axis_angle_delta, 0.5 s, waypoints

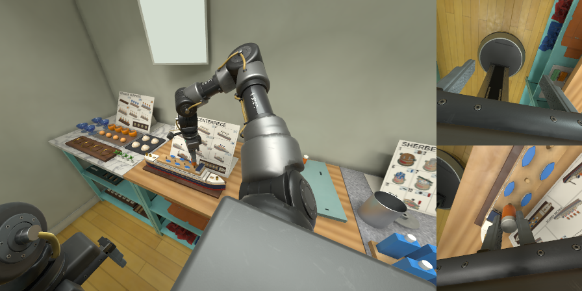R 446 -507 172, -1 0 -100, 74 -67 -1, 23. L 317 -20 268, 0 0 -100, 0 -100 0, 110. Base. Head -63 35. Camera 92 -78 632, 37 -73 -58, -89 -45 0

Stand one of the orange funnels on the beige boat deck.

right position: 0.1 0.0 -0.2; rotation: 0.07 -0.96 0.26 0.4; gripper: 1.4
left position: -0.1 0.0 0.0
base: 0.0 0.0 0.0
